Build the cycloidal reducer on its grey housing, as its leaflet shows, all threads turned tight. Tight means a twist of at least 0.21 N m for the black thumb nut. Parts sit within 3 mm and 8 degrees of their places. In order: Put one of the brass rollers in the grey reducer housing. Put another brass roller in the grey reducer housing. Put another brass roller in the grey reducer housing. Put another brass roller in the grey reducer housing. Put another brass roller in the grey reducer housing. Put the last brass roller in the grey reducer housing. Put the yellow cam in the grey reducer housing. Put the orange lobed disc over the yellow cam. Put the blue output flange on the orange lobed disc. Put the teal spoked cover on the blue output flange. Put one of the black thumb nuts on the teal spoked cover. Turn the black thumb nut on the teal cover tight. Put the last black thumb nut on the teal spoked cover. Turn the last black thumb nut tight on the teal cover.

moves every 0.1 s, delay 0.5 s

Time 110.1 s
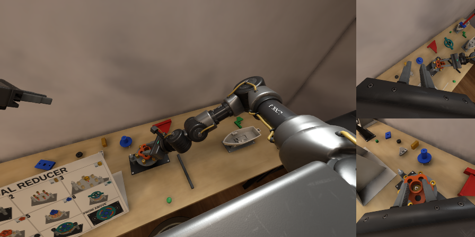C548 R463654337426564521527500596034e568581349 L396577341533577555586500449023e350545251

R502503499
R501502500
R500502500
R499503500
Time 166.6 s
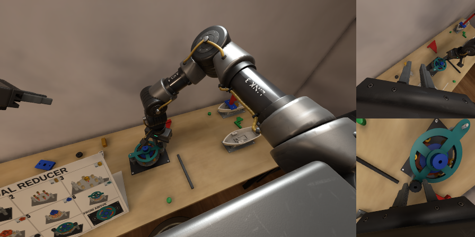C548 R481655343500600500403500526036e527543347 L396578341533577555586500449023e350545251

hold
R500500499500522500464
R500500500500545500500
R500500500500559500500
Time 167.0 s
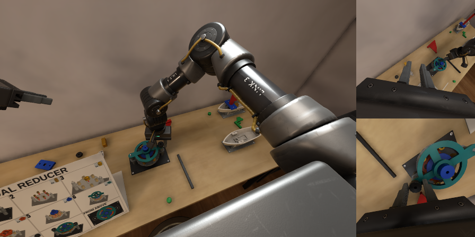C548 R481655343500600500400500502036e526541346 L396578341533577555586500449023e350545251

R500500500500561500500
R500500500500561500500
R500500500500561500500
R500500500500561500500
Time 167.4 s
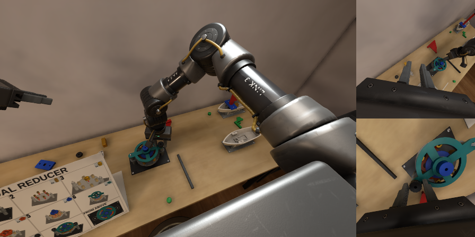C548 R481655343500600500402500518035e526542346 L396578341533577555586500449023e351545251

R501500500500560500500e507512503
R501500500500561501500
R501501500500561500500
R501501500500561500500
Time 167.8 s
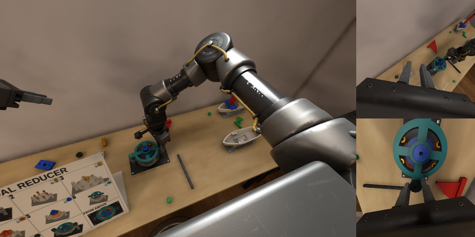C549 R481655343500600500445500584028e530547348 L396578341533577555586500449023e351545251

R501501499500561500500
R500501499500560500500
R500501499500561500500e503511500
R500501499500561500500
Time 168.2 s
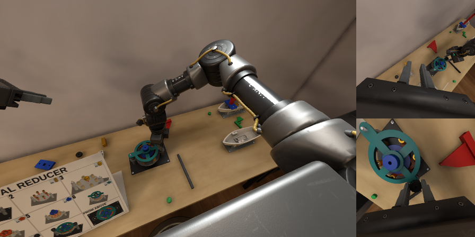C548 R481654343500600500522500598028e533552349 L396577341533577555586500449023e351545251

R500501499500562500500e502503500
R500501499500561500500
R500501499500561500500e500498500
R500501499500560501500e501499500
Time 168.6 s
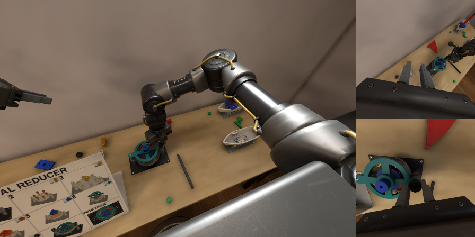C549 R481654343500600500585500552028e535558350 L396577341533577555586500449023e351545251

R500501499500561501500e500496500
R500501499500561501500e501501500
R500501499500561501500e500503500
R500501499500561501500e500500500
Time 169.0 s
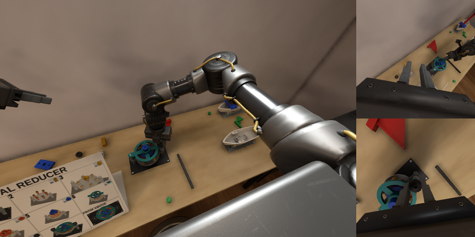C548 R481654343500600500593500464028e536560350 L396577341533577555586500449023e351545251

R500501499500561501500
R500501500500561501500e499499500
R500501500500561501500
R500501500500560501500e501505500
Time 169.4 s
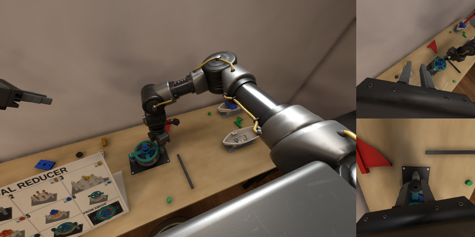C548 R482655343500600501548500412028e536560350 L396578341533577555586500449023e351546251

R500501500500557501500
R500501500500539500500
hold
hold
